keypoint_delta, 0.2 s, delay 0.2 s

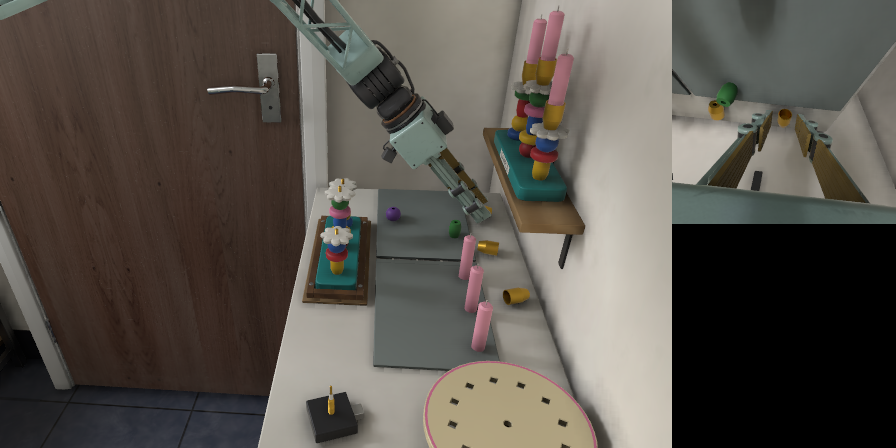R 287 567 953, 65 76 -8, 13 0 99, 47. Base. Camera 599, 0 54 84, 100 1 0

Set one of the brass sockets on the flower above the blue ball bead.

R500499499503500526497500474 B500500500
